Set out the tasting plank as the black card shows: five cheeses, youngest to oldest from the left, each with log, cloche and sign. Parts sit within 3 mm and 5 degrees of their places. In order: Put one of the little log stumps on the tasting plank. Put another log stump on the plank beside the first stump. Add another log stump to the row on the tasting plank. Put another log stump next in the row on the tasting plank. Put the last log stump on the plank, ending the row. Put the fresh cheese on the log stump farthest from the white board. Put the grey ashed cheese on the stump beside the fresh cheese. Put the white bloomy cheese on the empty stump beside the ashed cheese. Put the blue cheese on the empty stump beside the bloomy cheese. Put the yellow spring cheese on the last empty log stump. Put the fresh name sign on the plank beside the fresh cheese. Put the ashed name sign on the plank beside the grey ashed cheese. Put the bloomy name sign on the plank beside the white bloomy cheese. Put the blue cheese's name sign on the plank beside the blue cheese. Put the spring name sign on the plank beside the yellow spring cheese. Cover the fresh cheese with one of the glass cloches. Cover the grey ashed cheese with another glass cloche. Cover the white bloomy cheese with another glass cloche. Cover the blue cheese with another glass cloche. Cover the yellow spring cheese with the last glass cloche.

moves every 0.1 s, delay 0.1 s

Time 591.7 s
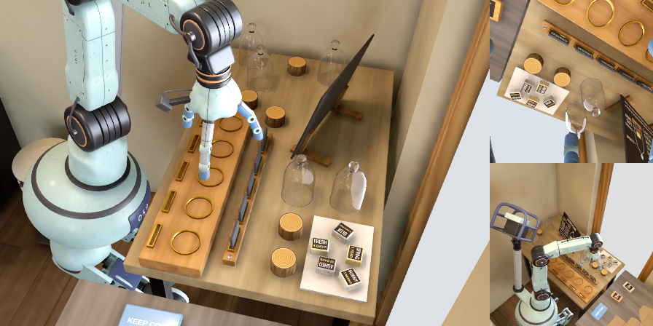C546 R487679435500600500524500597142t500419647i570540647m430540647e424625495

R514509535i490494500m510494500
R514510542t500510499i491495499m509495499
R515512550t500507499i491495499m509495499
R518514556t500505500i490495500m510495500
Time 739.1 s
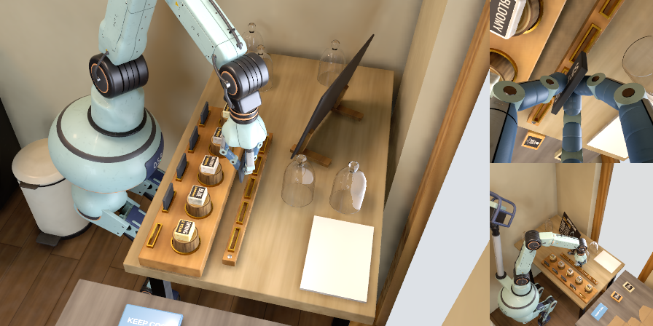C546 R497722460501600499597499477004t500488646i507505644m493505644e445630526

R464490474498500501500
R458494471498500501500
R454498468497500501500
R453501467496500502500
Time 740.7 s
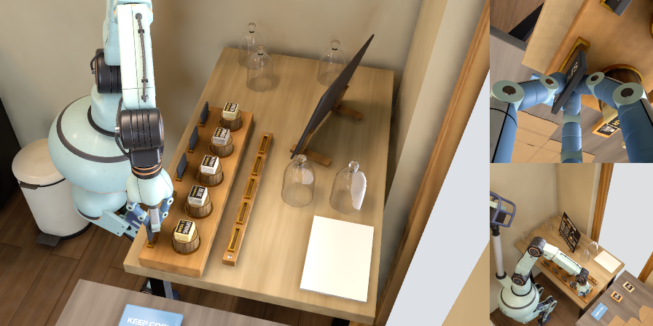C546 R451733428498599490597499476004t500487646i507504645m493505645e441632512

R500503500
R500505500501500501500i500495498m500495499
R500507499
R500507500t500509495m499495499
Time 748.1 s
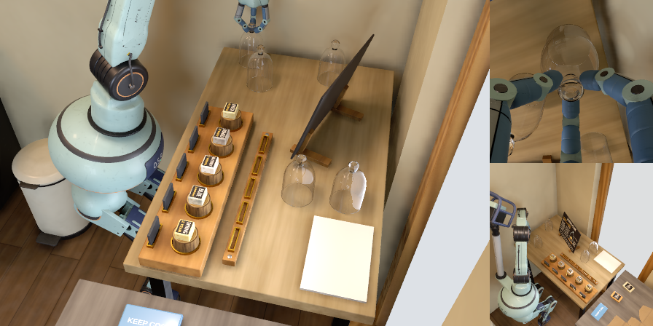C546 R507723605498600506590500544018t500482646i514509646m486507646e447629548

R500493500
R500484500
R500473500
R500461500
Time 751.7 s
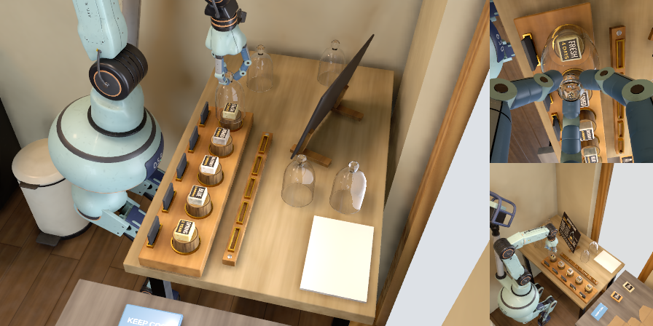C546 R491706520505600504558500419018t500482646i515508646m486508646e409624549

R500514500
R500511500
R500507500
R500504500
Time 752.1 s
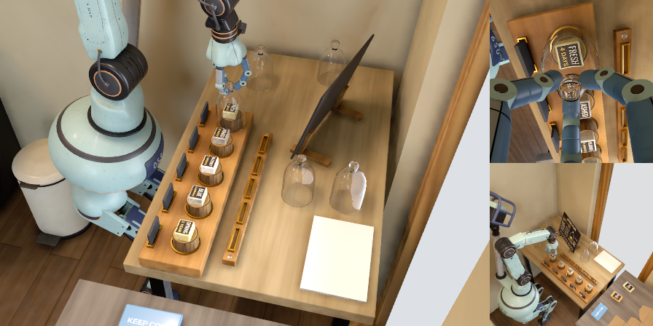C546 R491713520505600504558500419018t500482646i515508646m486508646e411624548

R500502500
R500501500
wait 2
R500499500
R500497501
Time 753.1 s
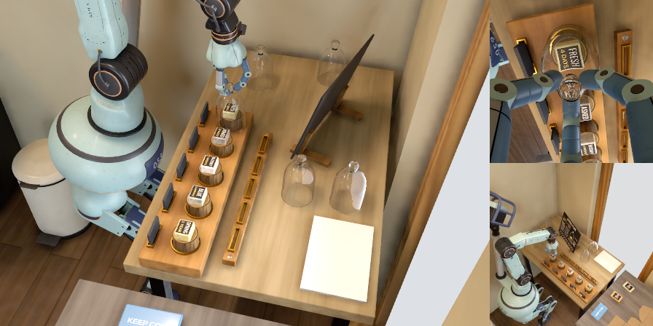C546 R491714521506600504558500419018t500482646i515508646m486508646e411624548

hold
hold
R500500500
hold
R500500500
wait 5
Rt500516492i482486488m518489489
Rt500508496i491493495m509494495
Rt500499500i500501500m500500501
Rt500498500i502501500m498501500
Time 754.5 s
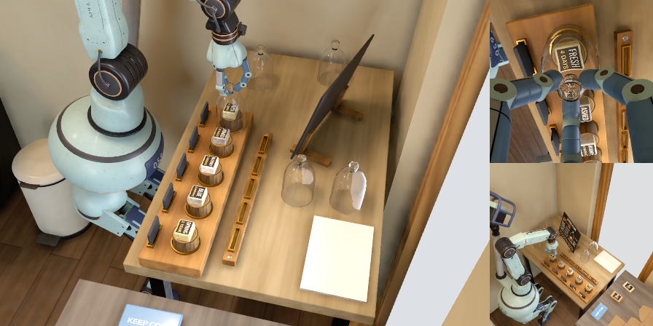C546 R492714521506600504558500419019t500482646i515508646m486507646e411624548

Rt500496500i503502500m496502500
Rt500491500i507504500m490506499
Ri508505500
Rt500496500i505503500m494504500
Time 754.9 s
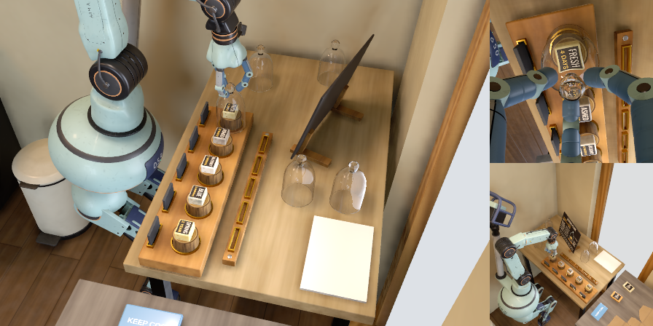C546 R491714521506600504558500419036t500473646i522512646m478512646e411624548

hold
R500495500
R500486501
R504479504
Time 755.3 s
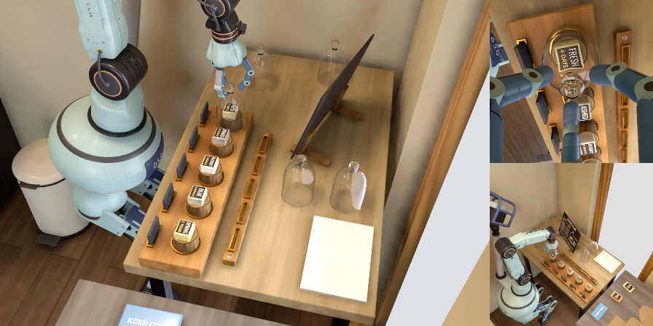C546 R491711521506600504558500419039t500473646i524514646m476514646e410624548

R509476507
R516478513501501501500
R524483519501502501500
R532490525501503501500
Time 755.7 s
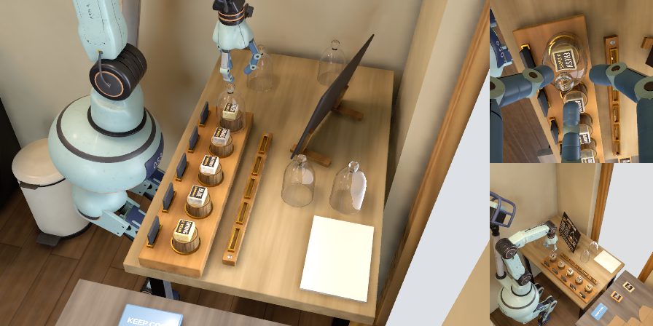C546 R497703525505600504557500418039t500473646i524514646m476514646e410624546

R539496531501504500500
R544502535501506500500
R547507537501507501500
R550509539501507501500
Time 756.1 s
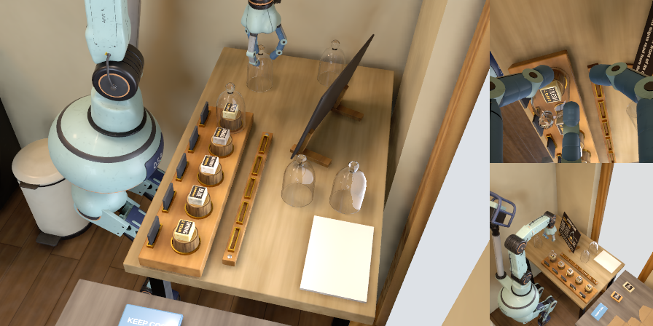C546 R514701539504600504551501414039t500473646i524514646m476514646e423624539

R550509540502508500500
R549510539502508500500
R550510539502508500500
R551510540502508500500
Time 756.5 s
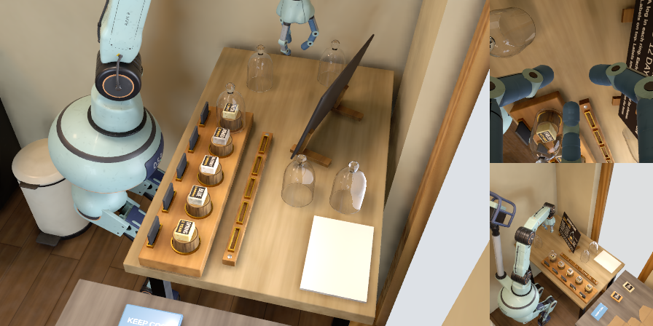C546 R539706559502600505539504408039t500473646i524514646m476514646e453631542

R550510539501507500500
R547510537501506500500
R544510534501506500500
R535511527501504500500
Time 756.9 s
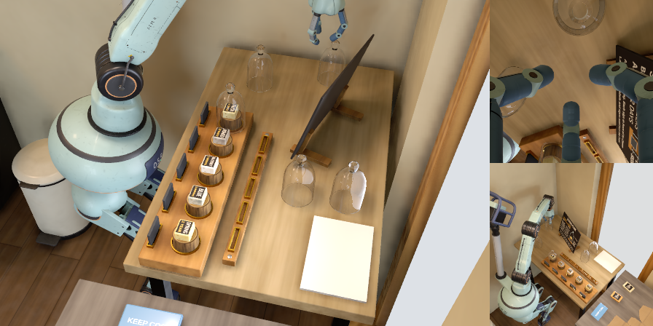C546 R557709574501600506531505405039t500473646i524514646m476514646e470640548

R524514519501502500500
R513511510501501499500
hold
R501500500
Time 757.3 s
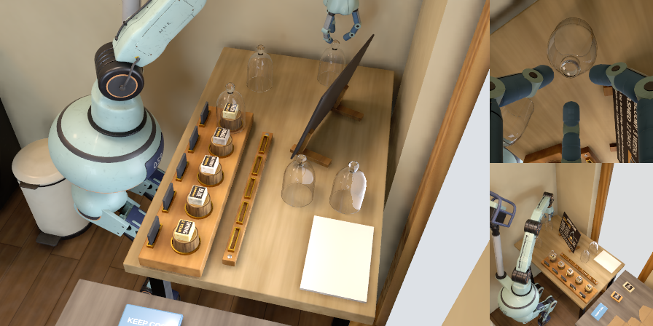C546 R566714581501600506528506404039t500473646i524514646m476514646e481650554

hold
hold
R501502500
R501504502500501500500
R501508503
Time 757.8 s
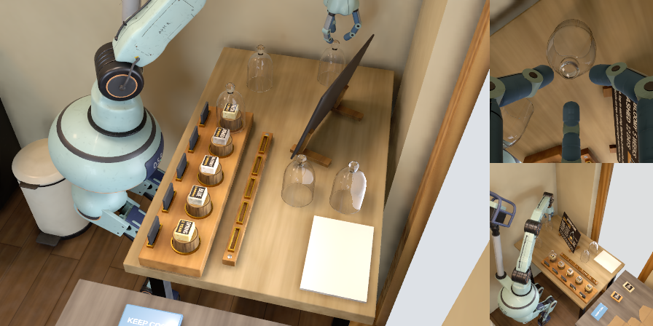C546 R567714581502600507528506404039t500473646i524514646m476514646e481650553

R501512503
R501514502
R500515501
R500512500
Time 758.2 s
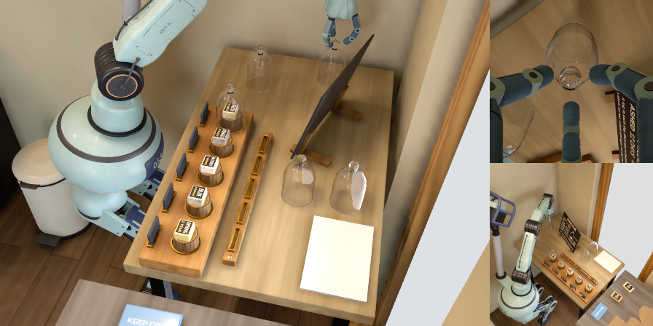C546 R567719582502600507527506404039t500473646i524514646m476514646e482651554

R500508500
R500505500
hold
hold
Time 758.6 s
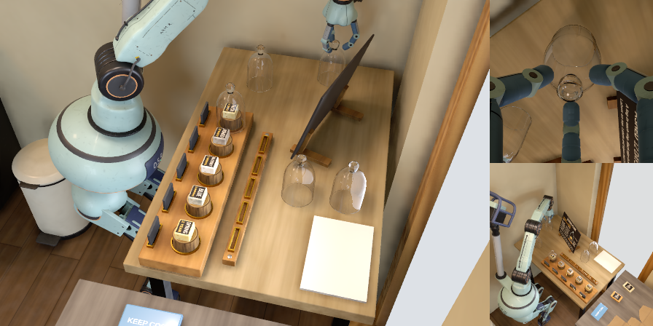C546 R567723582502600507527506404039t500473646i524514646m476514646e483651554

Ri499500500
Rt500511500i490494500m510494500
hold
Rt500511500i490494500m510494500
Rt500501499i499500499m501500499
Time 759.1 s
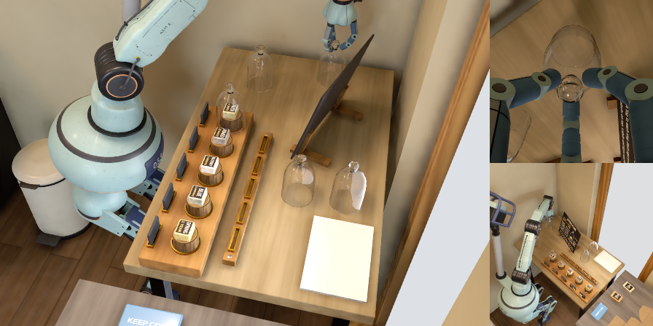C546 R567723582502600507527506404022t500481647i516509647m484509647e483651554

Rt500504497i494497496m506497496
Rt500511494i486492491m514492491
R500500500t500515492i481489488m519489488
hold
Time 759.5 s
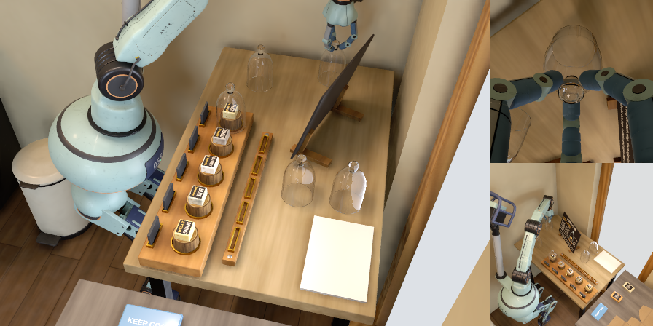C546 R567723582502600507527506404018t500483645i515509645m485508645e483651554

hold
R500498500
R500492500
R499484500
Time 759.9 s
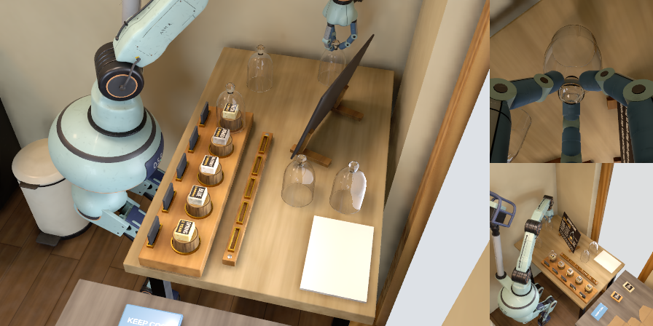C546 R567723582502600507527506404018t500483645i514509645m485508645e483651554

R497475497
R494466493
R489464489
R485466485
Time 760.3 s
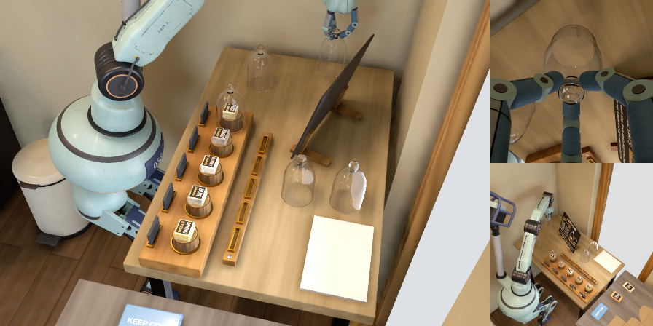C546 R565710580502600507527506404018t500483645i514509645m485508645e480649553

R481471480
R477474475
R471478470
R468481466
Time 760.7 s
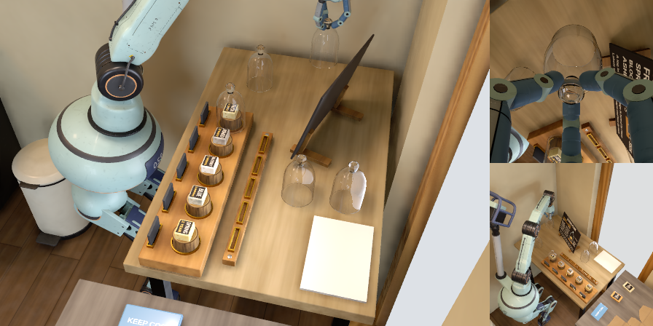C546 R556698570502600507527506404018t500483645i514509645m485508645e471641548

R463482461i483489489
R461484459
R459484456
R459484456
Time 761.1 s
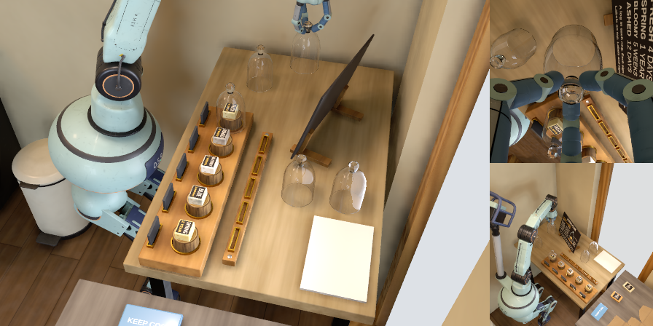C546 R540691553502600507527506404018t500483645i514509645m485508645e454631541

R459484457
R460484458
R460484457
R459484456
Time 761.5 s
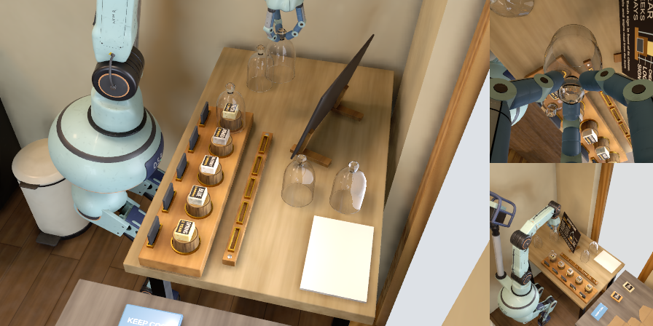C546 R521684534503600507527506404018t500483645i514509645m485508645e435626539

R459484457
R461484457
R464488461
R469493466
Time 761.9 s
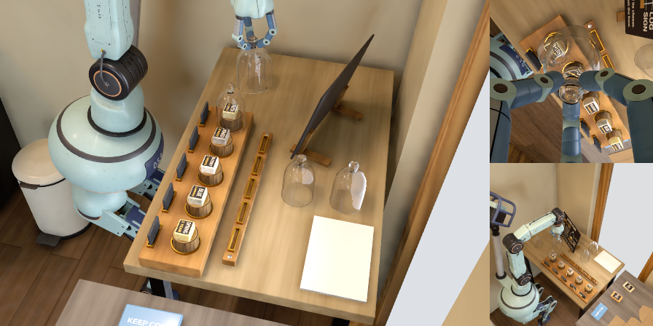C546 R503677515503600507527506404018t500483645i514509645m485508645e423624544

R474498471i484488489
R478504475
R480511477
R482518480
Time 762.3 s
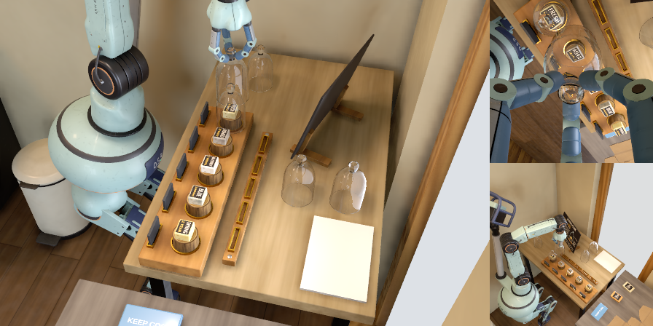C546 R492678503502600507527506404018t500483645i515508645m485508645e421624550

R486526484
R490532489500500500500
R494532493
R497527497
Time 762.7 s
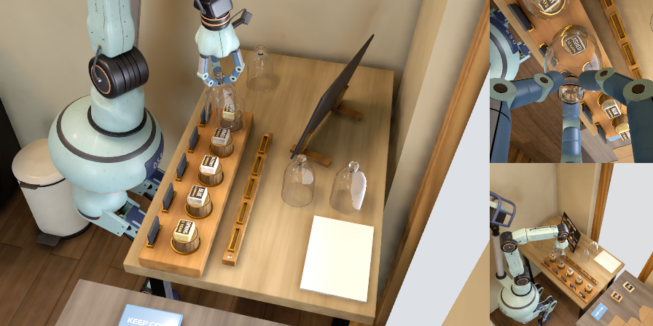C546 R486690497502600508527507404018t500483645i515508645m485508645e421624552

R499518499
hold
hold
R500500500
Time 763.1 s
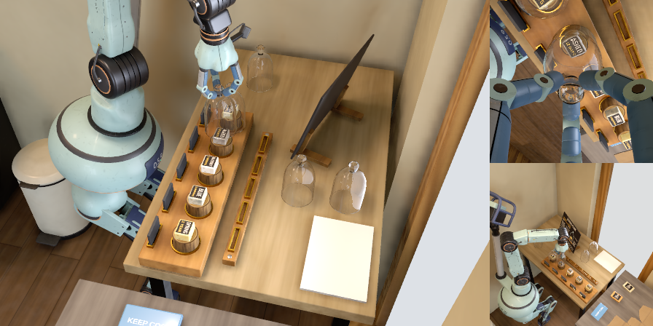C546 R486697496502600507527506404018t500483645i515508645m485508645e422624552

R500504500
R500508501499499500500
R500515501
R500521500500500500500
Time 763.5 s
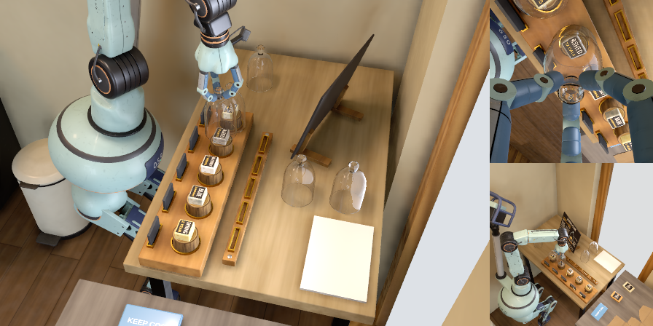C546 R486701497502600506528505404018t500483645i515508645m485508645e422624552

R500523500
R500522500
R500519500i484489490m517489490
R500515500
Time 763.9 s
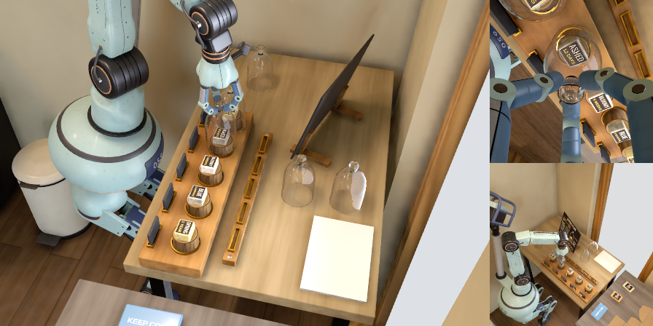C546 R486710497502600507528506404018t500483645i515508645m485508645e423624550

R500511500
R500507500
R499504500
R500502500
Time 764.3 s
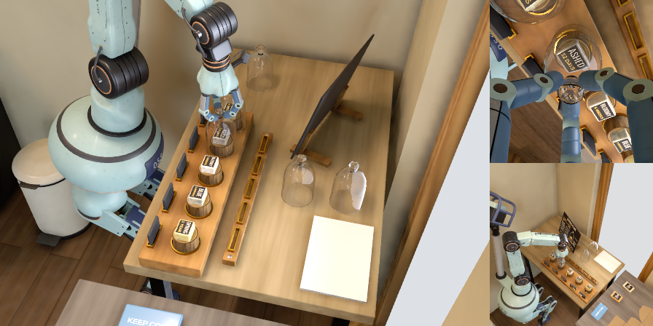C546 R486715497502600507528506404018t500483645i515508645m485508645e424624549

R500501500
hold
hold
Rt500507497i492494496m509495496
Rt500501500i499500500m501500500
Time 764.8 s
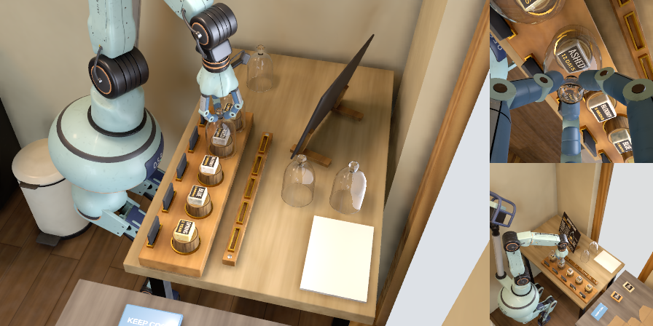C546 R486715497502600507528506404018t500483645i515508645m485508645e424624549

R500501500t500498500i502501500m498501500
Rt500496500i503502500m496502500
Rt500493500i506504500m493504500
Rt500492501i507505501m493504501
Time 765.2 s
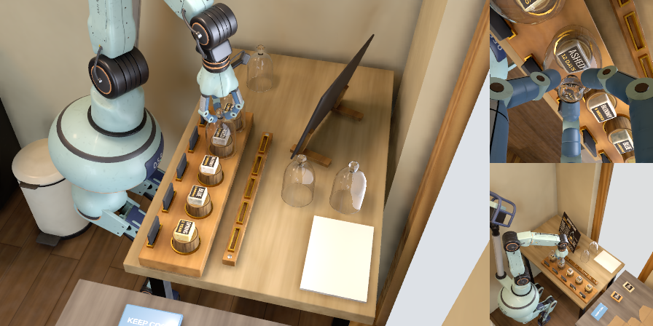C546 R486715497502600507528506404027t500478646i519510645m482510645e424624549

Rt500495501
Ri503502501m497502501
R500495500
R500488500
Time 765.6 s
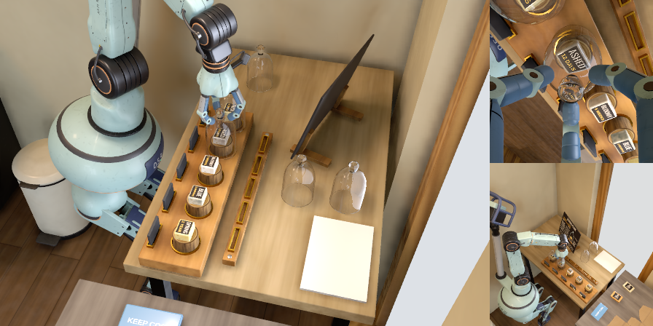C546 R486715497502600507528506404038t500473647i524513646m477513646e424624549

R501481504
R503477509
R505477515
R507482522
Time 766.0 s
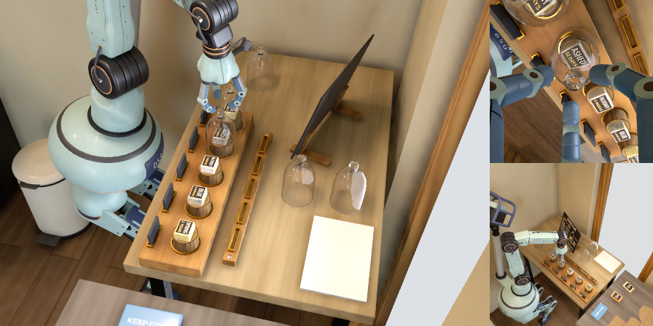C546 R487705500502600506528505404039t500473647i524514647m476513646e420624551

R510488530
R512494536
R514499541
R516504548500500499500
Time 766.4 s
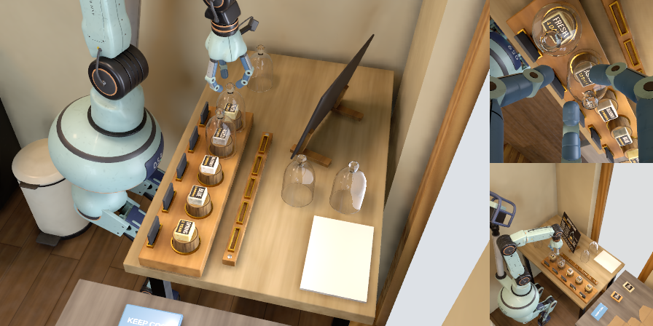C546 R492702516502600506528505404039t500473647i524514647m476513646e414624549

R517507551
R518509555
R518509554501500499500
R518510554
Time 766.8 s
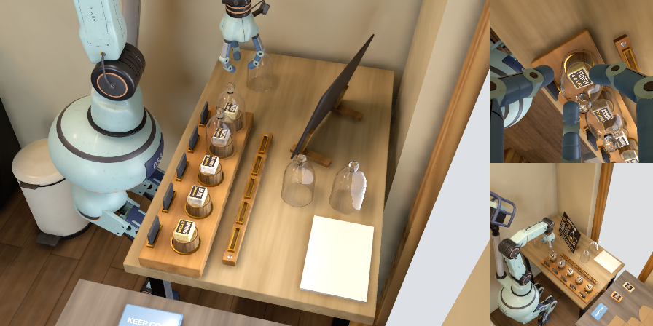C546 R499704536502600505528504404039t500473647i524514647m476513646e412624542

R519510555501500498500
R519510556
R518509553501500499500
R516509546
